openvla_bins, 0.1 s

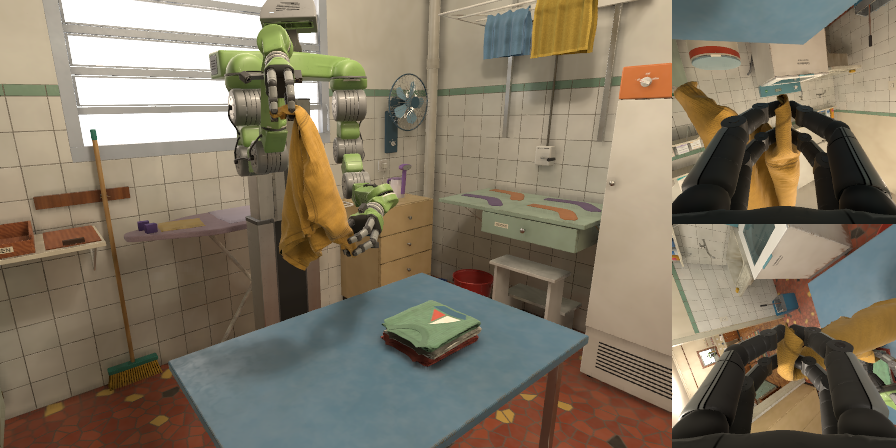R -115 -247 896, 15 81 -57, -9 59 80, 0, tips 19 -3 147, 18 12 148, -18 11 146, -18 -5 147. L 37 54 1033, -40 51 -76, 86 -8 -50, 0, tips 19 8 147, 18 -7 148, -18 -9 148, -18 8 148. Base. Camera 599, -2 -97 -26

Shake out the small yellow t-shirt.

124 134 123 128 127 126 0 128 128 128 128 128 128 128 128 128 128 128 128 133 122 129 128 128 115 0 128 128 128 128 128 128 128 128 128 128 128 128 128 128 128
